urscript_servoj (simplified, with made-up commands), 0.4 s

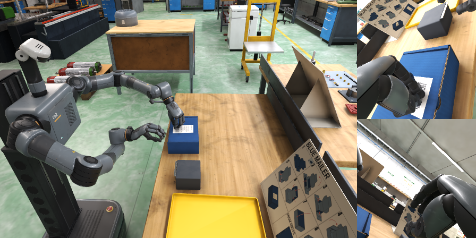R joints 68 36 -97 110 -29 -101 113, 567 22 151, 87 -5 -50, 49 -5 87, 26, tips 17 25 124, 25 68 125, 6 68 124, -14 68 121. L joints 50 68 -48 105 80 -54 0, 625 198 93, 2 0 -100, -72 70 -2, 0, tips 14 -43 121, 24 -49 124, 6 -51 124, -13 -52 121. Torso joints 574. Base. Camera 739 -913 843, -7 84 -53, 100 6 -4
right: servoj([1.1847, 0.6220, -1.6958, 1.9174, -0.5117, -1.7583, 1.9736])
right: rq_move(186)
right: set_thumb([0.017, 0.025, 0.124])
right: set_index([0.025, 0.068, 0.125])
right: set_middle([0.006, 0.068, 0.124])
right: set_ring([-0.014, 0.068, 0.121])
left: servoj([0.8666, 1.1856, -0.8375, 1.8317, 1.3990, -0.9454, -0.0043])
left: rq_move(255)
left: set_thumb([0.014, -0.043, 0.121])
left: set_index([0.024, -0.049, 0.124])
left: set_middle([0.006, -0.051, 0.124])
left: set_ring([-0.013, -0.052, 0.121])
set_torso([0.574])
set_base([0.000, 0.000, 0.0000])

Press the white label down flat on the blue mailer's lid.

right: servoj([1.1859, 0.6228, -1.6941, 1.9187, -0.5101, -1.7576, 1.9721])
right: rq_move(185)
right: set_index([0.025, 0.067, 0.125])
right: set_middle([0.006, 0.067, 0.124])
right: set_ring([-0.015, 0.068, 0.121])
left: servoj([0.8838, 1.1982, -0.8385, 1.8379, 1.4220, -0.9647, -0.0005])
left: rq_move(222)
left: set_thumb([0.014, -0.027, 0.122])
left: set_index([0.025, -0.065, 0.127])
left: set_middle([0.006, -0.062, 0.126])
left: set_ring([-0.014, -0.064, 0.122])
set_torso([0.573])
set_base([0.000, 0.000, -0.0004])
